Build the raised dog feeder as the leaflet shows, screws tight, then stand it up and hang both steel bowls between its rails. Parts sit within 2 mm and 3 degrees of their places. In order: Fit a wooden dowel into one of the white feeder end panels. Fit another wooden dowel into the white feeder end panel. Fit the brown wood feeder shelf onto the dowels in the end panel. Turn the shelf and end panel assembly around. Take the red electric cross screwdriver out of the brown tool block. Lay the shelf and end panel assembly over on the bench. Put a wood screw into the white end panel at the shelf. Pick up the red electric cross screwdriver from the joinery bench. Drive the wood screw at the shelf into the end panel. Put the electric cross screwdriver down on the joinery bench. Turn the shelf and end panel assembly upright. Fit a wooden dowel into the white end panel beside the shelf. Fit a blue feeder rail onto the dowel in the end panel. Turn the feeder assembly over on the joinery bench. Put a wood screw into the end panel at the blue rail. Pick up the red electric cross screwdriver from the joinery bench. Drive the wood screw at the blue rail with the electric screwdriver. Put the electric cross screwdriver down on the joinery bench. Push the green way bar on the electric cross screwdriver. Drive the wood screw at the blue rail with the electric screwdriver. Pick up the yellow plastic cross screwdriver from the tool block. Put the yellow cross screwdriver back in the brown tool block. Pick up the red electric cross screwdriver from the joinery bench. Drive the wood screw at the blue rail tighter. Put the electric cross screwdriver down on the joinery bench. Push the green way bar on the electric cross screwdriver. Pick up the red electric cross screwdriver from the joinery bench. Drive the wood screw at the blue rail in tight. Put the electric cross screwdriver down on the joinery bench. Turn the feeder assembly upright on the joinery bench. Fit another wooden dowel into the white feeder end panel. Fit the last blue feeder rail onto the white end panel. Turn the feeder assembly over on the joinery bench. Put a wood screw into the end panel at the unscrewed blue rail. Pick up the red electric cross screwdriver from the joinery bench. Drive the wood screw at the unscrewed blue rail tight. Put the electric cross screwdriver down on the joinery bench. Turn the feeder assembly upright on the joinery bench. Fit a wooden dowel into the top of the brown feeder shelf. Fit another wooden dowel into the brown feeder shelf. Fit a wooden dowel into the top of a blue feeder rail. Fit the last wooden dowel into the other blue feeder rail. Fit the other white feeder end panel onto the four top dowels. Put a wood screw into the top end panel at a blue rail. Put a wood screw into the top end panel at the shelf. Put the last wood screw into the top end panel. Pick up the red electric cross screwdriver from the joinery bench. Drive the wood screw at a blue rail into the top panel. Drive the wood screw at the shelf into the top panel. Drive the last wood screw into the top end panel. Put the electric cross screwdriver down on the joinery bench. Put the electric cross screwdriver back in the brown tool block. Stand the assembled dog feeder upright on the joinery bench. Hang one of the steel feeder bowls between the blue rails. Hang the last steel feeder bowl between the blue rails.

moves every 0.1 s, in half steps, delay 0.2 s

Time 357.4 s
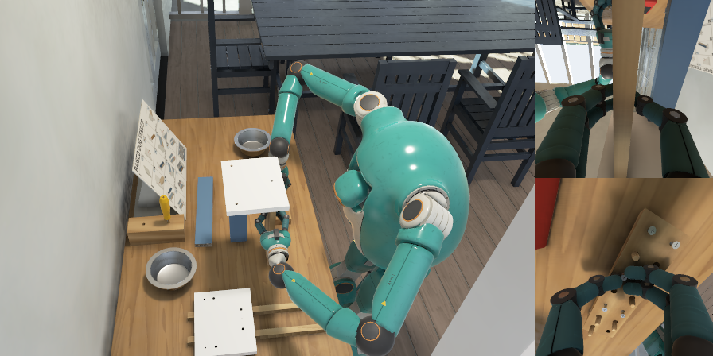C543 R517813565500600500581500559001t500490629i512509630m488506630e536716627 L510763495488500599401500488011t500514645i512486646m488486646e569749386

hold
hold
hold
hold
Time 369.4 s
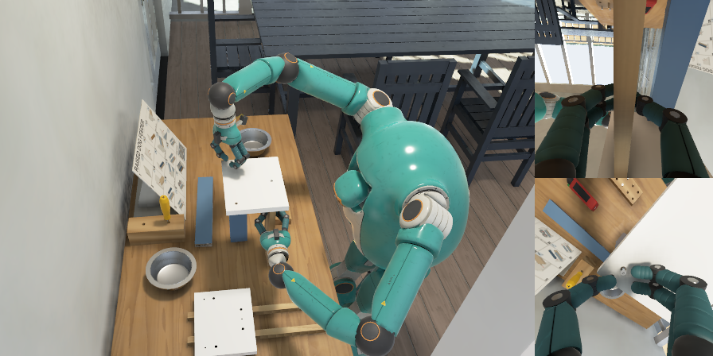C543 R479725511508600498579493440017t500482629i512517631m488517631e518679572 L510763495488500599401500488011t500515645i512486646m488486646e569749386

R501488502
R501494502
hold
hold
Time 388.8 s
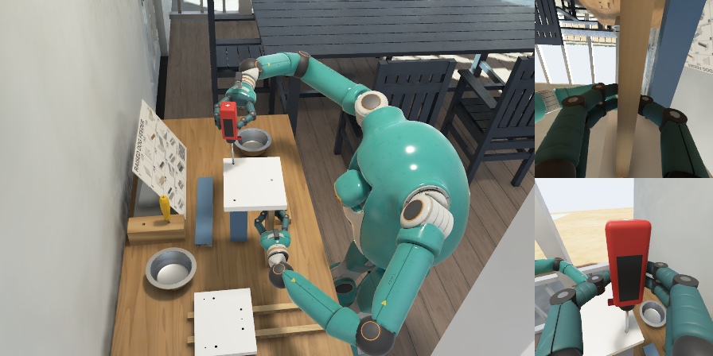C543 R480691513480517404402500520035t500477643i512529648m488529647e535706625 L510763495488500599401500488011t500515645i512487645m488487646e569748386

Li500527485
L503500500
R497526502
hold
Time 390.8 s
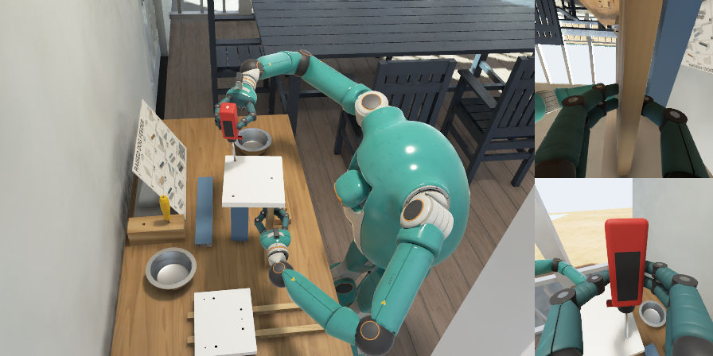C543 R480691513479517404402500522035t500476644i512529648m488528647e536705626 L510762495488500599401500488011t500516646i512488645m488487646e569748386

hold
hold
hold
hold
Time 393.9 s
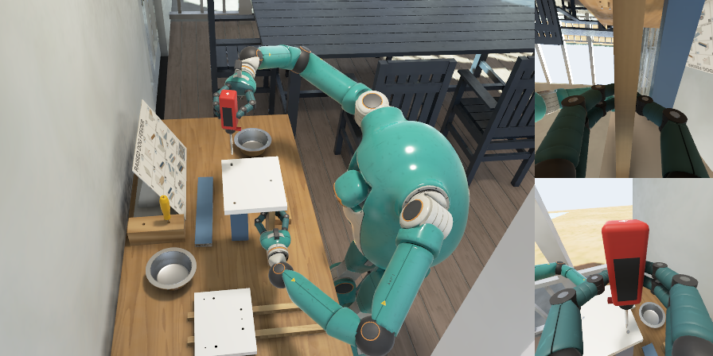C543 R479682513479519404402500521035t500476644i512528647m488528647e534700624 L510763495488500599401500488011t500514645i512486646m488487646e569748386

hold
hold
Lt500464476i500529485
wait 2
R500504500
R498508501498500501500
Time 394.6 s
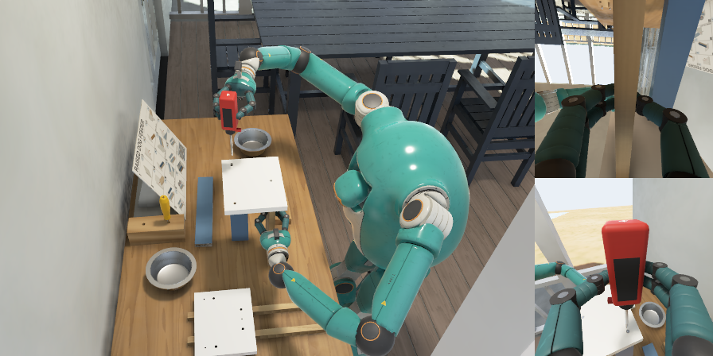C543 R479682513479519404402501521035t500476644i512528647m488528647e535700624 L510763495488500599401500488011t500514645i512486646m488487646e569748386

R500514503497500502500
R501518502497500502500
R501516502
R501508502498500501500
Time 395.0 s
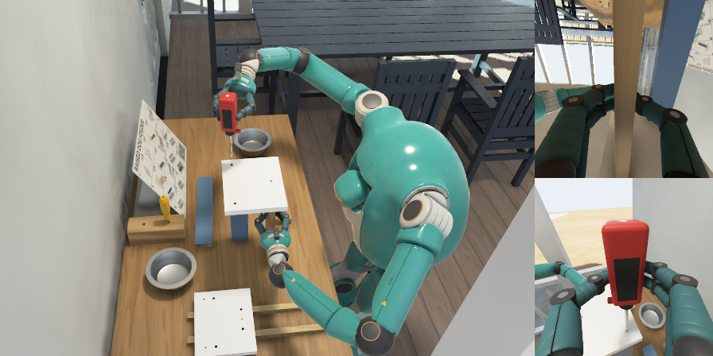C543 R479684513479517404402500521035t500476644i512528647m488528647e535702624 L510763495488500599401500488011t500514645i512486646m488487646e569748386

hold
hold
hold
hold
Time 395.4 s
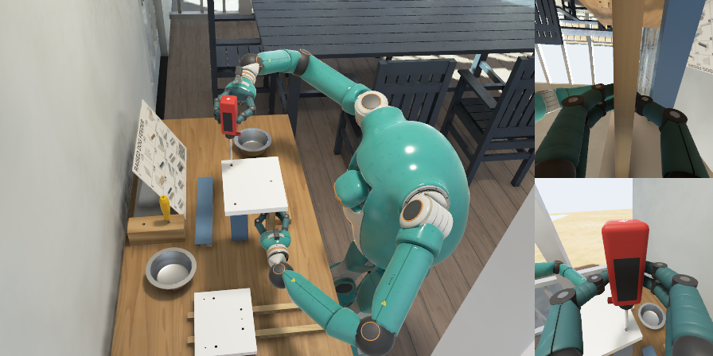C543 R479686514479516404402499521035t500476644i512528647m488528647e535704625 L510763495488500599401500488011t500514645i512486646m488486646e569748386

Rt500536481i500469488
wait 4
R500496500
hold
hold
hold
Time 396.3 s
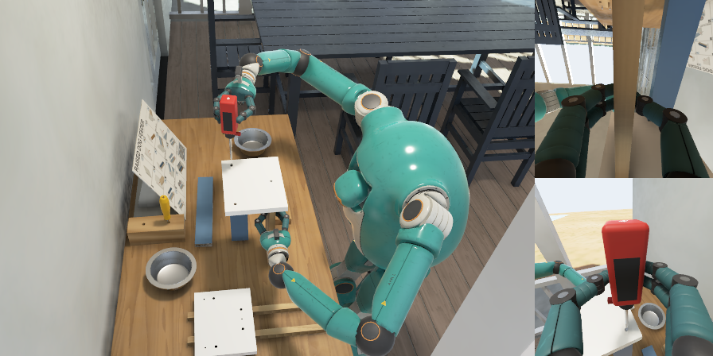C543 R479686514479516404402499521035t500476644i512528647m488528647e535704625 L510763495488500599401500488011t500514645i512486646m488486646e569748386

R501502502
R503506500
R503508500
R503508500
R500506500
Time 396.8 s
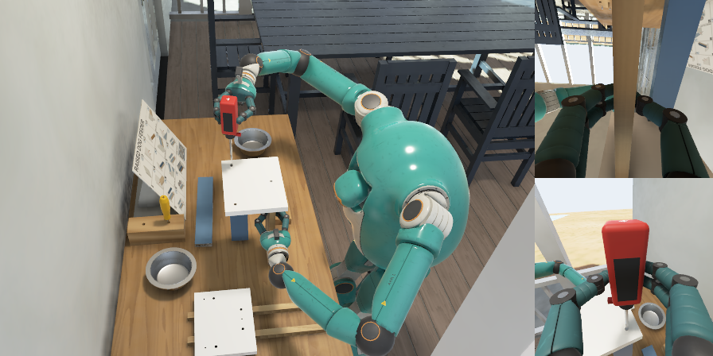C543 R479687514479516404402499521035t500476644i512528647m488528647e535704625 L510763495488500599401500488011t500514645i512486646m488486646e569748386

R500506497
R500506497
R500508497
R500508500
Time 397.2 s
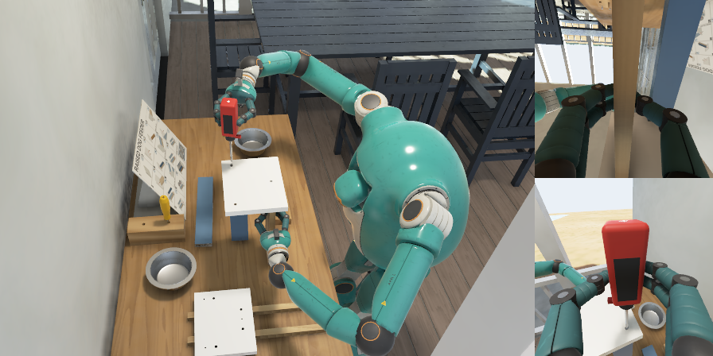C543 R479688513479516404402499521035t500476644i512528647m488528647e535705625 L510763495488500599401500488011t500514645i512486646m488486646e569748386

R500508500
R500508500
R501512502
R501512502
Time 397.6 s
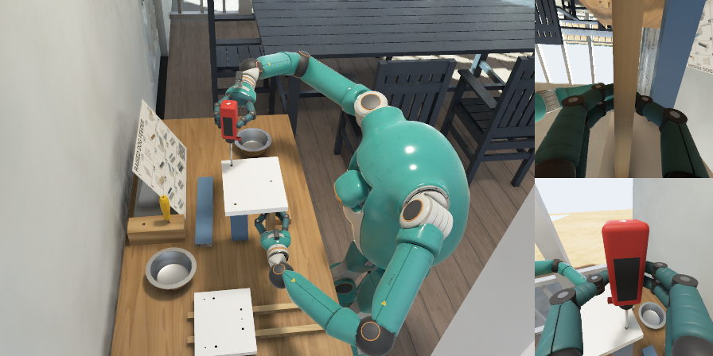C543 R479690513479516404402499521035t500476644i512528647m488528647e535706625 L510763495488500599401500488011t500514645i512486646m488486646e569748386

hold
R498510501
Ri500467487m500466486
hold
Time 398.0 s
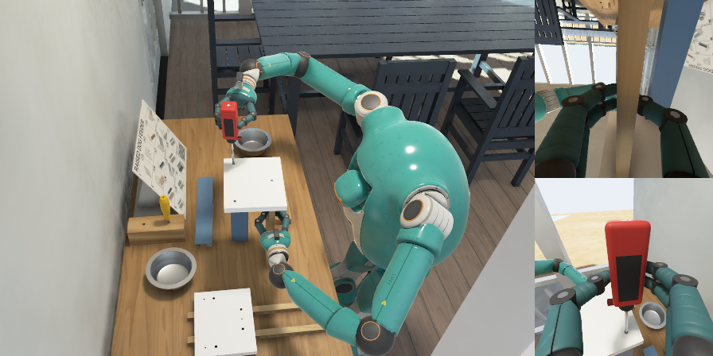C543 R480690513480516403402500521035t500477643i512529648m488528647e535706626 L510763495488500599401500488011t500514645i512486646m488486646e569748386

R497510500500502500500
hold
hold
R498512501
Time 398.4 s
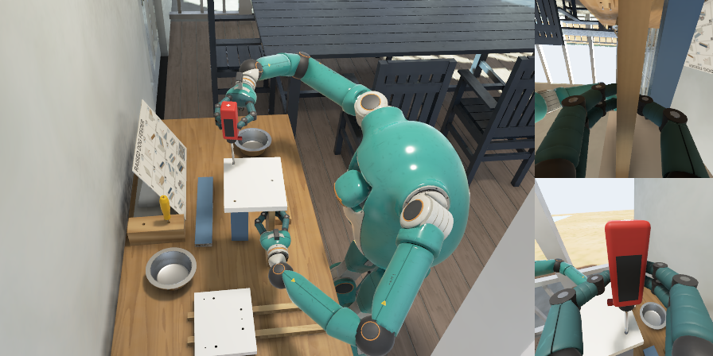C543 R480691513480515403402500520035t500477643i512529648m488528647e535707626 L510763495488500599401500488011t500514645i512486646m488486646e569748386

R498514501
R497518502
R496520501
R496522501
R496522501
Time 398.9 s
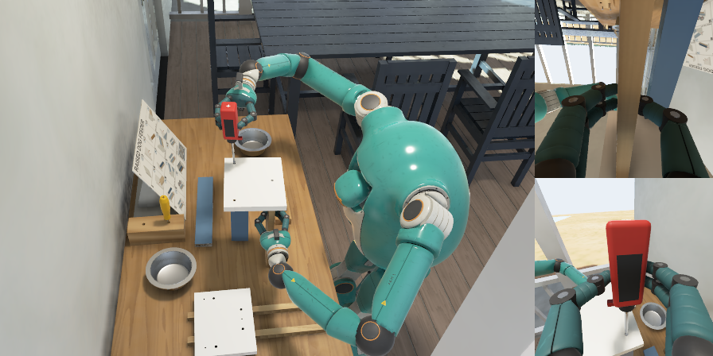C543 R480691513480515403402500520035t500477643i512529648m488529647e535707626 L510763495488500599401500488011t500515645i512486646m488486646e569748386

R496524501
hold
R497524502t500534483i500466485m500466487
R497526502
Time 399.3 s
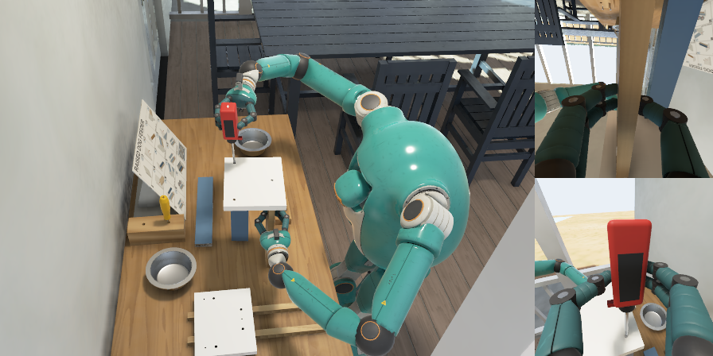C543 R480691513480514403402500520035t500477643i512530648m488529647e535708625 L510763495488500599401500488011t500515645i512486646m488487646e569748386

hold
hold
hold
R497528502
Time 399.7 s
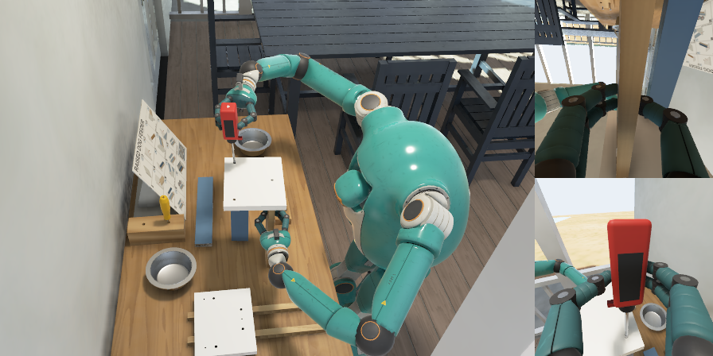C543 R480691513480514403402500520035t500477643i512530648m488529647e535708625 L510763495488500599401500488011t500515645i512487646m488487646e569748386

hold
hold
R494530502
hold
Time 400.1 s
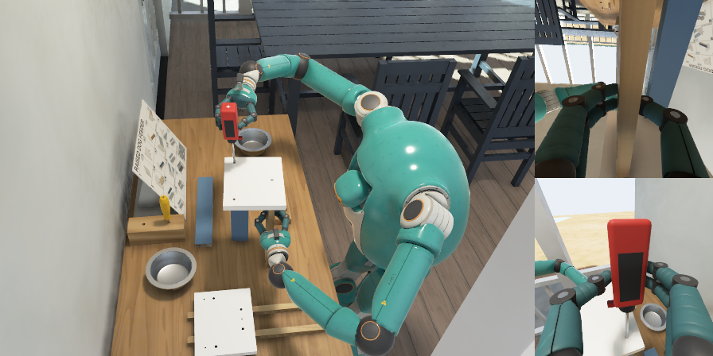C543 R480691513480514403402499520035t500478643i512530648m488529647e535708626 L510763495488500599401500488011t500515645i512487646m488487646e569748386

Lt500463476i500528486m500528486
hold
hold
hold
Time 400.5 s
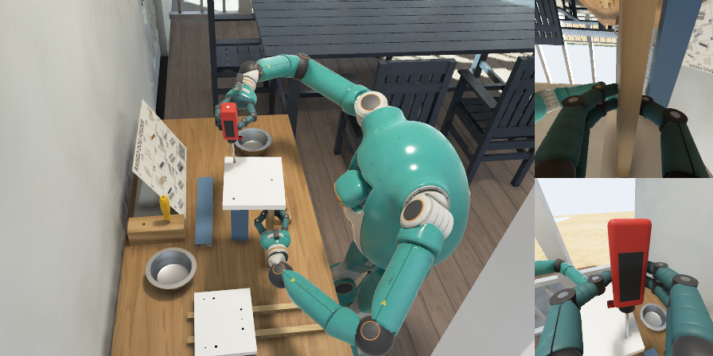C543 R480691513481514403402499520035t500478643i512530648m488529647e535708625 L510763495488500599401500488011t500515645i512487646m488487646e569748386

hold
R497522502e508492507
R497514502
R494500502
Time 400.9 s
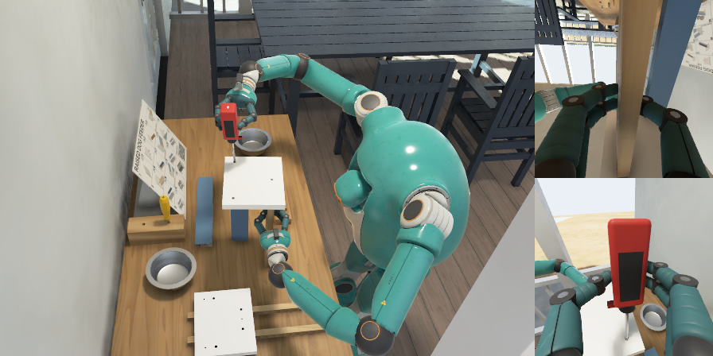C543 R480691513481514403402500520035t500478643i512530648m488529647e535708625 L510763495488500599401500488011t500515645i512487646m488487646e569748386

R496486501
R498468501
R501458502
R501464502i500467487m500467487
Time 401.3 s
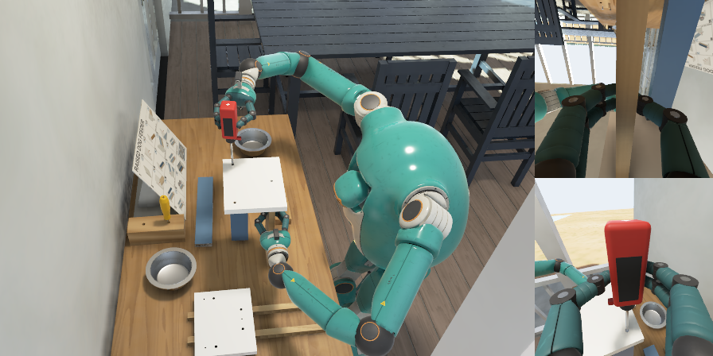C543 R479689513480516403402500520035t500477643i512529647m488529647e535705625 L510763495488500599401500488011t500515645i512486646m488487646e569748386

R500478500
R499490498
hold
hold
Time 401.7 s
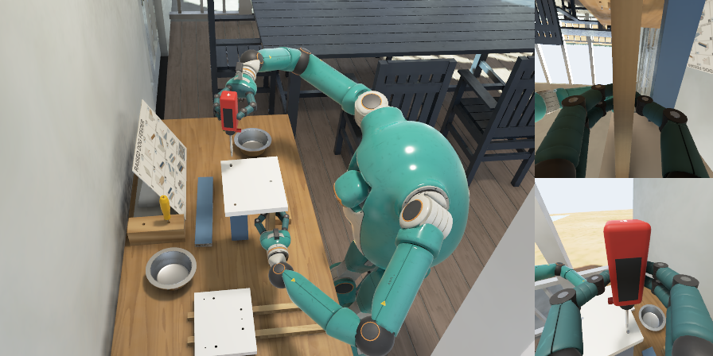C543 R480682513479516404402499521035t500477643i512529647m488529647e535702624 L510763495488500599401500488011t500514645i512486646m488486646e569748386

hold
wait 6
R500502500
hold
hold
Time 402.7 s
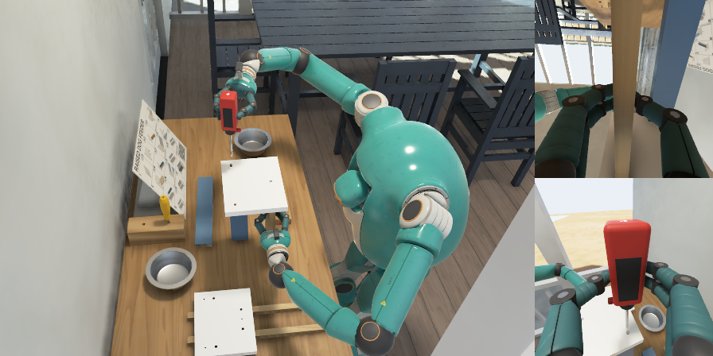C543 R480682513479516403402500521035t500477643i512529647m488529647e535702624 L510763495488500599401500488011t500514645i512486646m488486646e569748386

hold
R501502504503500500500
R500508510508500501500 Li500529484
R498532524520500500500t500535482i500468488
R499562536531500502500
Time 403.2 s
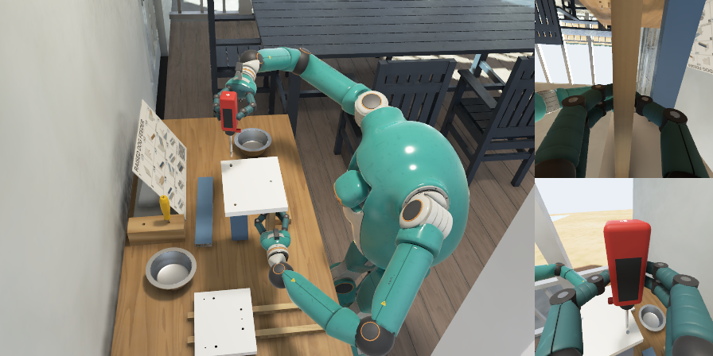C543 R479683513479516404402499521035t500477643i512529647m488529647e535702624 L510763495488500599401500488011t500514645i512486646m488486646e569748386

R499586546540500503500e522486516
R499600550544500502500e522486516
R499604553544500502500e517492513
R498610551546500501500e512496509
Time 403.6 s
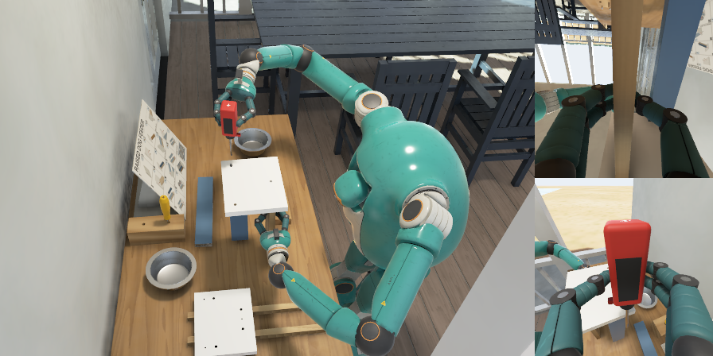C543 R479696520479536409402493520035t500477643i512529647m488529647e538700627 L510763495488500599401500488011t500514645i512486646m488486646e569748386

R501606552543500501500e510496507
R503606552542498499500e508500507
R505606554539498496500e504506505
R507604554536498496500e502508503
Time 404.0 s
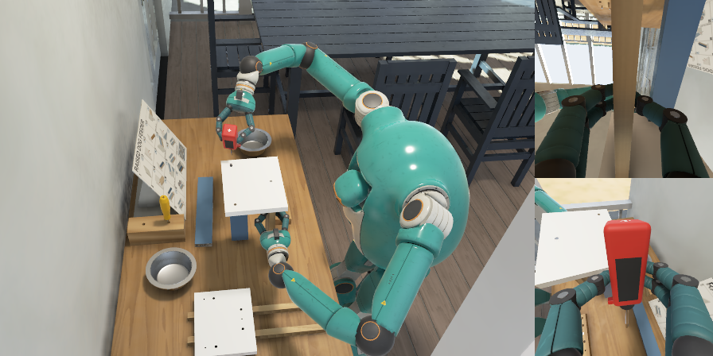C543 R479720532478563425402486517035t500477643i512529647m488529647e541698629 L510763495488500599401500488011t500514645i512486646m488486646e569748386

R507604554535498494500e504508505
R509610556535498494500
R507608554535498494500
R507606554535498494500
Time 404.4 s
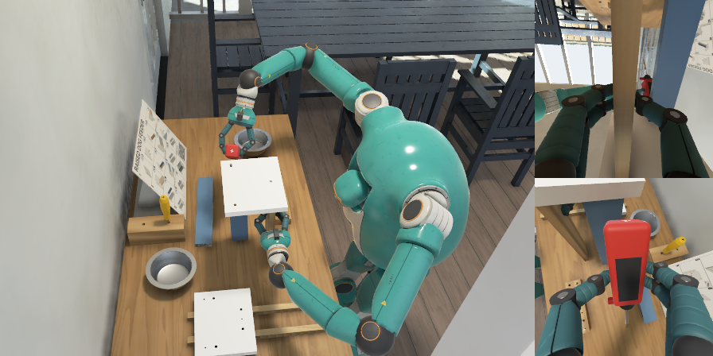C543 R480744544481582445402485511035t500477643i512529647m488529647e542700631 L510763495488500599401500488011t500514645i512486646m488486646e569748386

R509608553538496494500
R509608550539494496500t500536481
R509610546540494498500
R509612546540492498500e469530475
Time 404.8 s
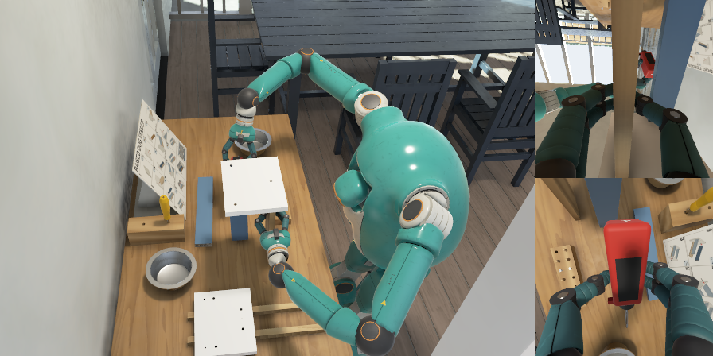C543 R481771558486595472401487504035t500477643i512529647m488529647e539707629 L510763495488500599401500488011t500514645i512486646m488486646e569748386

R508610544540492498500e469534471
R506608542539492499500e469542468
R506594532530494500500e474542472
R505582521520496500500e479540475
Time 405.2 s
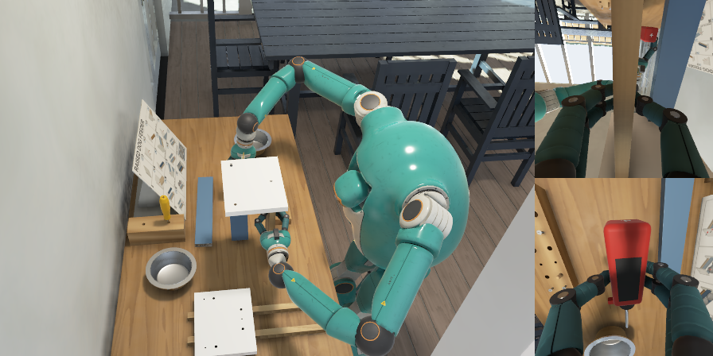C543 R483796568489599501401489494035t500477643i512529647m488529647e532715623 L510763495488500599401500488011t500514645i512486646m488486646e569748386

R503560510510498500500
R500538503503500500500
R502522499
R502510499
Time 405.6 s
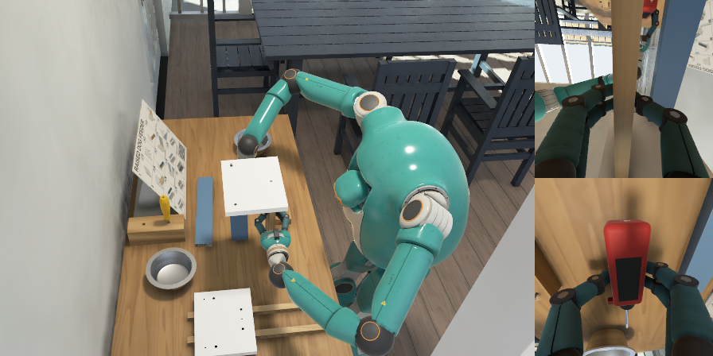C543 R483812572489598513401490491035t500477643i512529647m488529647e529722619 L510763495488500599401500488011t500514645i512486646m488486646e569748386

hold
hold
R500506500t500519493i500483496m500482495
Rt500499500i500499500m500499500
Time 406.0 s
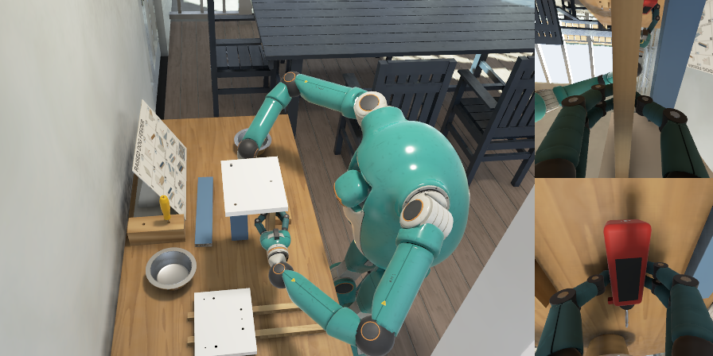C543 R483814572489598513401490491036t500476643i512529647m488529647e529722619 L510763495488500599401500488011t500514645i512486646m488486646e569748386

Rt500499500i500501500m500501500
Rt500498500i500503500m500503500
R503504500t500498500i500504500m500504500
Rt500492501i500507500m500507500
Rt500487501i500508499m500508499
Rt500489501i500506499
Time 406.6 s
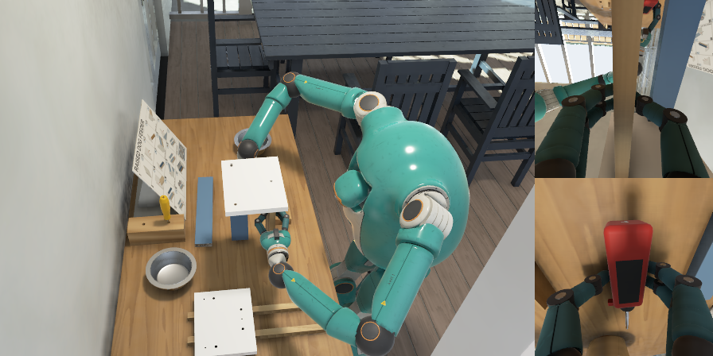C543 R484815572489599513401490491042t500473643i512533647m488533647e529723619 L510763495488500599401500488011t500514645i512486646m488486646e569749386

Rt500493501i500503499
Rm500501500
hold
hold
R500494500
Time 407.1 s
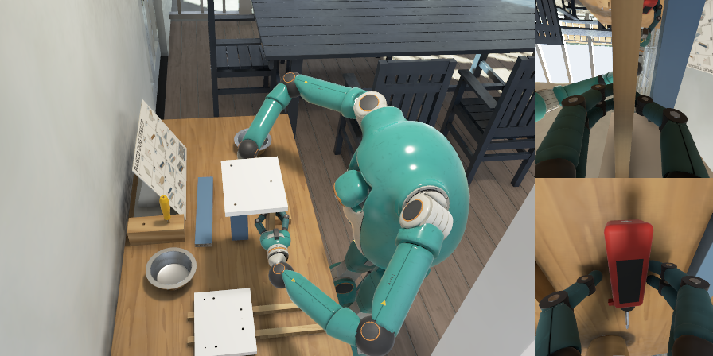C543 R484815572489599513401490491062t500460645i512539646m488540646e529723619 L510763495488500599401500488011t500514645i512486646m488486646e569748386

R502486499
R504470495 Li500530483
R506452491
R506448491
R504458495
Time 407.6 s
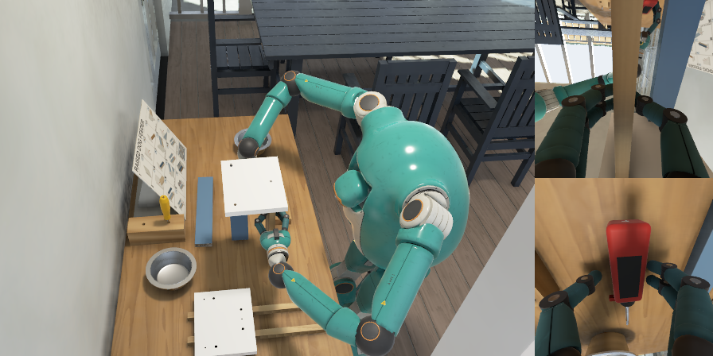C543 R484811572489598513401490491062t500460645i512539646m488540647e529721620 L510763495488500599401500488011t500514645i512486646m488486646e569748386

R502476496
R502490499
hold
hold
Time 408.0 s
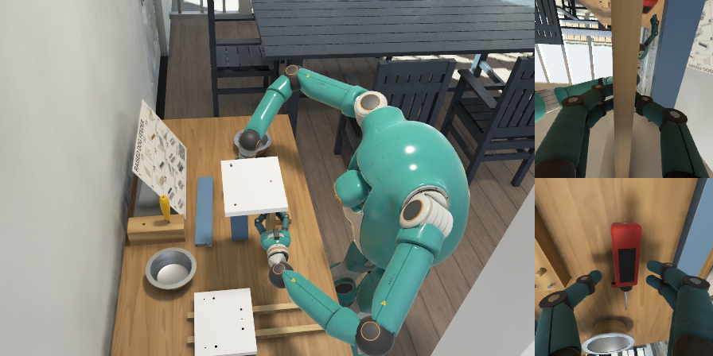C543 R485803571489598513401490491062t500460645i512540646m488540647e530717621 L510763495488500599401500488011t500514645i512486646m488486646e569748386

hold
hold
R500498500
hold
R500498500
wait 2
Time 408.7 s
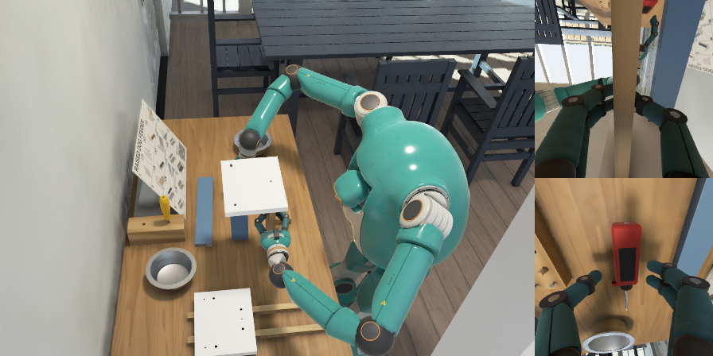C543 R485802571489599513401490491062t500460645i512540646m488540647e530716621 L510763495488500599401500488011t500514645i512486646m488486646e569748386

R514494495499508496500t500491500i500508500m500508500
R531488488499516488500i500509500m500509500
R552480477496528481500t500492500
R572476467494538475500
R576472459495544469500i500501500m500501500
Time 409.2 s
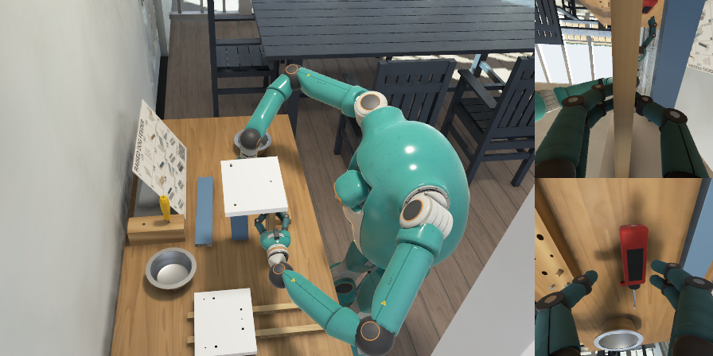C543 R490800569496599513400496499076t500453645i512546646m488546647e530716620 L510763495488500599401500488011t500514645i512486646m488486646e569748386

R572474452495546466500
R560480443495546466500
R549486439495546466500e481508474
R545488437495546466500
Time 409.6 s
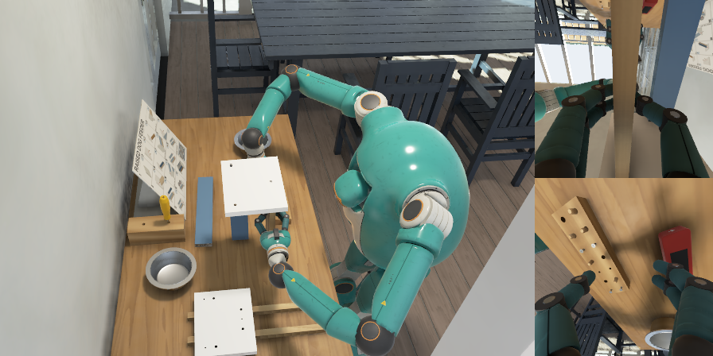C543 R507794558524597505409521535080t500451645i512548646m488548647e528716618 L510763495488500599401500488011t500514645i512486646m488486646e569748386

R544488435495546466500
R544490435497546465500
R543488436496546468500
R544488435495548466500
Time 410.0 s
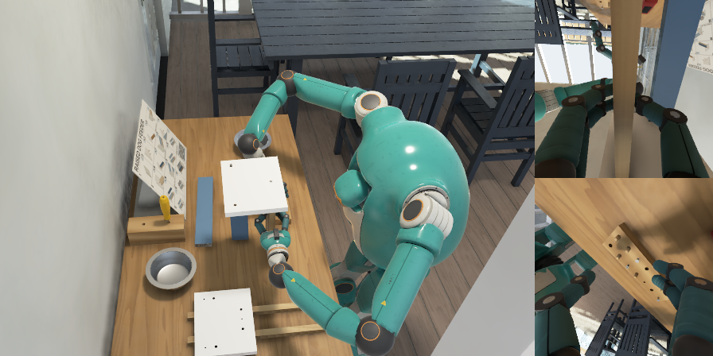C543 R518792544547588490434543561080t500451645i512548646m488548647e525720613 L510763495488499599401501488011t500514645i512486646m488486646e569748386

R541490440495546466500
R526488454495546466500
R509486471497544465500
R486484495498544464500
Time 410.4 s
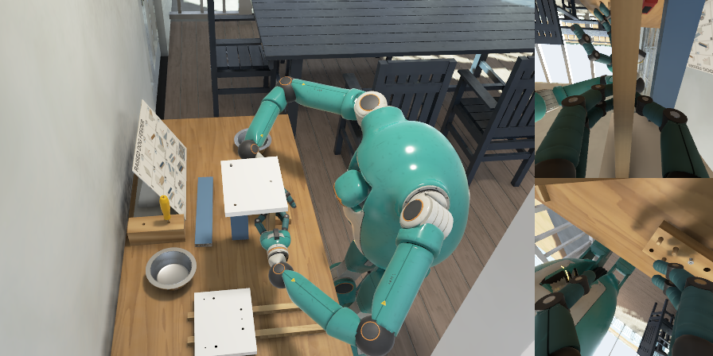C543 R526788531561573469471557577080t500451645i512548646m488548647e525725613 L510763495488500599401500488011t500514645i512486646m488486646e569748386

R468482514500542463500
R459482522499542461500e514506519
R459482522499540461500
R461482524500540463500
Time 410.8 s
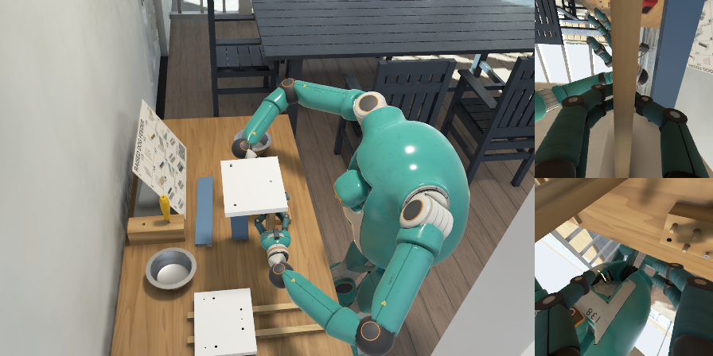C543 R522785531565558451508560580080t500451645i512548646m488548647e527728615 L510763495488500599401500488011t500514645i512486646m488486646e569748386

R461480524500542463500
R461482524499542461500
R458482521499540461500
R454484512497540462500
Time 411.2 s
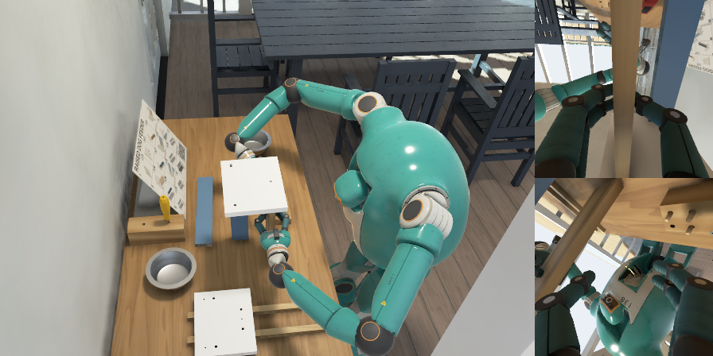C543 R513780536561539431548551571080t500451645i512548646m488548647e531729620 L510763495488500599401500488011t500514645i512486646m488486646e569748386

R448488501497540462500
R442492488496540461500
R436494477495540459500
R437494475495538459500
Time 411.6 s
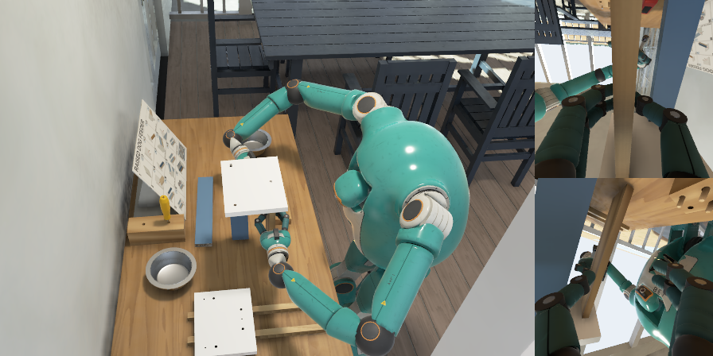C543 R502777537546522414579533551080t500451645i512548646m488548647e534732622 L510763495488500599401500488011t500514645i512486646m488486646e569748386

R438494476494536462500
R447496479495532469500
R457496482495528474500e499506496
R472498489497518482500
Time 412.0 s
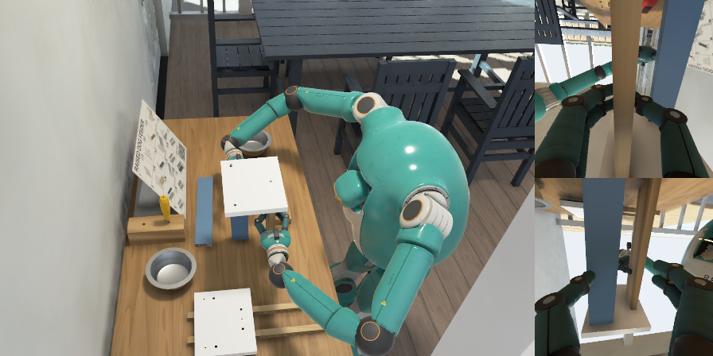C543 R487775531525508404596509526080t500451645i512548646m488548647e533738619 L510763495488500599401500488011t500514645i512486646m488486646e569748386

R482498493500510490500
R492500496501506494500
hold
hold
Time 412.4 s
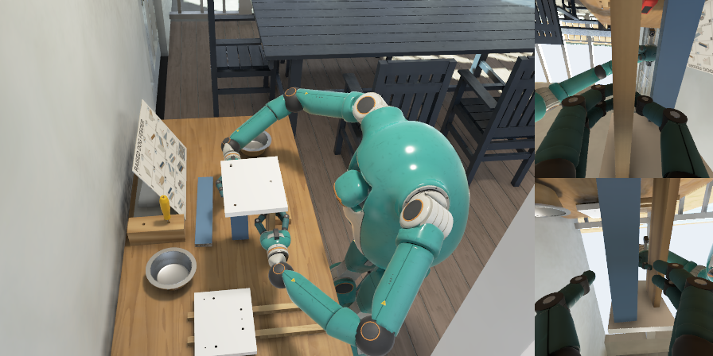C543 R481774529515504401599497515080t500451645i512548646m488548647e533739618 L510763495488499599401501488011t500514645i512486646m488486646e569748386

hold
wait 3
R501502494498500501500
R503502483
R505504466497502500500
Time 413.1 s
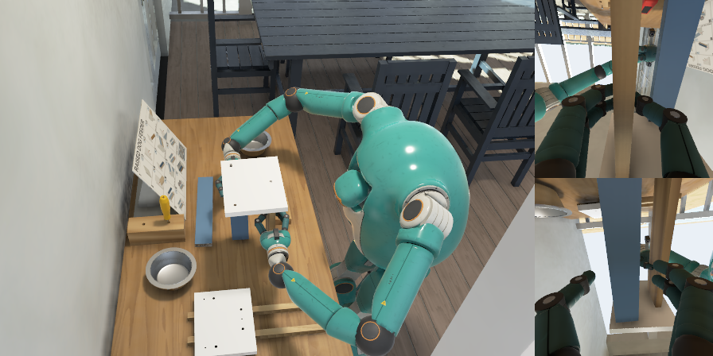C543 R481774529514504401599497514080t500451645i512548646m488548647e533739618 L510763495488499599401500488011t500514645i512486646m488486646e569748386

R506504454
R509504451 Lt500464477i500531482m500527486
R506500458
R503502470
